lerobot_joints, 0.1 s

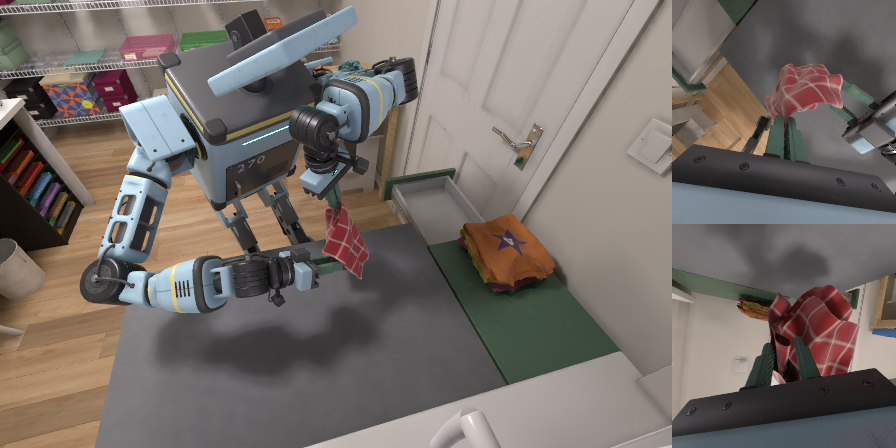R joints 77 48 -55 110 -74 41 115, 514 -72 935, 19 91 -36, -94 6 -35, 29. L joints 141 4 -92 88 109 -103 94, 448 -11 1055, 3 21 -98, 20 -96 -20, 4. Torso joints 384. Base. Camera 860 -364 1553, -52 45 -73, 65 76 0
{"right_j1.pos": 77.5, "right_j2.pos": 47.8, "right_j3.pos": -55.3, "right_j4.pos": 109.6, "right_j5.pos": -74.5, "right_j6.pos": 40.8, "right_j7.pos": 115.5, "right_grip.pos": 26, "left_j1.pos": 141.0, "left_j2.pos": 4.3, "left_j3.pos": -91.5, "left_j4.pos": 87.6, "left_j5.pos": 108.8, "left_j6.pos": -103.0, "left_j7.pos": 94.1, "left_grip.pos": 3, "t1.pos": 384.2, "forward.pos": 0.0, "left.pos": 0.0, "turn_left.pos": 0.0}

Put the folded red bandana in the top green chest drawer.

{"right_j1.pos": 77.5, "right_j2.pos": 47.8, "right_j3.pos": -55.2, "right_j4.pos": 109.6, "right_j5.pos": -74.5, "right_j6.pos": 40.8, "right_j7.pos": 115.5, "right_grip.pos": 26, "left_j1.pos": 141.0, "left_j2.pos": 4.3, "left_j3.pos": -91.5, "left_j4.pos": 87.6, "left_j5.pos": 108.8, "left_j6.pos": -103.0, "left_j7.pos": 94.3, "left_grip.pos": 0, "t1.pos": 384.2, "forward.pos": 0.1, "left.pos": 0.1, "turn_left.pos": 0.0}
